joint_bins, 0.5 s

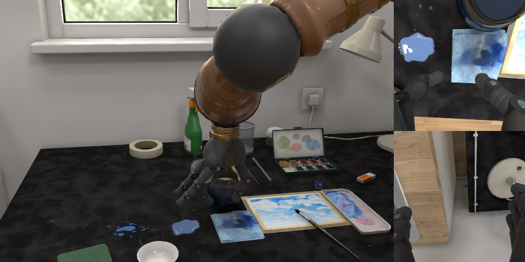R joints 50 23 61 16 -113 -102, 662 -452 301, 0 0 -100, 0 100 0, 126, tips 0 -75 145, 23 74 147, 0 74 147, -23 74 147. L joints -28 61 104 56 -69 103, 327 505 80, 0 0 -100, 0 -100 0, 42, tips 0 31 145, 23 -99 132, 0 -29 146, -23 -99 132. Torso joints 856. Camera -406 691 512, 93 -16 -34, -16 -99 1

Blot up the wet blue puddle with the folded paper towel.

128 128 127 128 128 128 255 128 128 128 128 128 128 128 128 128 128 128 128 140 101 113 110 121 111 84 128 128 128 128 128 128 128 128 128 128 128 128 128
